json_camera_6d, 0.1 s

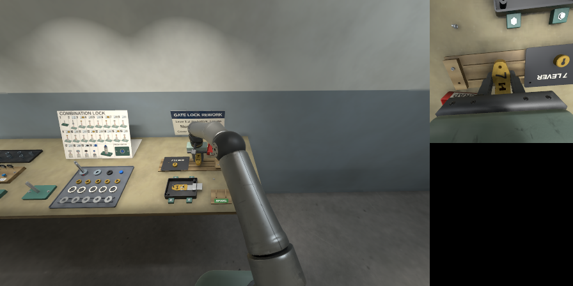R -98 98 954, 0 76 65, -100 1 -1, 36. Camera 749, 0 -76 -65
{"arm": {"position": [-0.098, 0.098, 0.954], "rotation": [0.016, 0.654, -0.756, -1.000, 0.011, -0.012], "gripper": 0.036}}

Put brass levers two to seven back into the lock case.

{"arm": {"position": [-0.103, 0.098, 0.942], "rotation": [-0.063, 0.653, -0.755, -0.998, -0.041, 0.048], "gripper": 0.000}}
